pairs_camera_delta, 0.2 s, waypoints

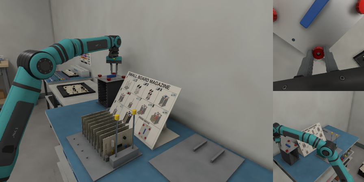R -169 -138 1163, -5 95 32, -99 -1 -11, 24. Base. Camera 463, 4 -95 -32

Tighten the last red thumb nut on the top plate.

position x=+0 y=+0 z=-1 rotation rx=-0.7 ry=+12.8 rz=+4.3 grip=+15
